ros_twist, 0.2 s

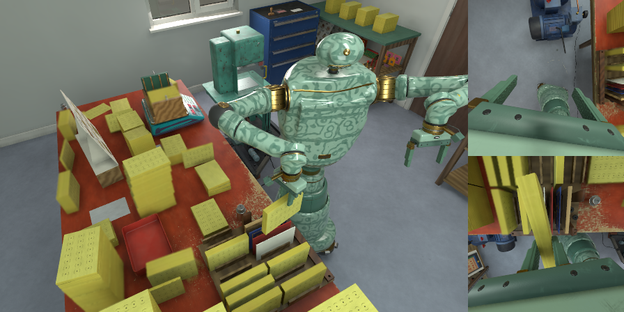R 463 -261 342, 3 -2 -100, -84 -54 -1, 24. L 408 246 412, 24 0 -97, 1 -100 0, 110. Base. Camera 1086 -472 1156, -73 4 -68, 9 100 -4

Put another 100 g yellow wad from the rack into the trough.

right_twist: {linear: {x: -0.137, y: 0.007, z: 0.146}, angular: {x: -0.07, y: -0.05, z: 0.59}}
right_gripper: {position: 0.022}
left_twist: {linear: {x: 0.000, y: 0.000, z: 0.000}, angular: {x: 0.00, y: 0.00, z: 0.00}}
left_gripper: {position: 0.110}
cmd_vel: {linear: {x: 0.000, y: 0.000}, angular: {z: 0.00}}
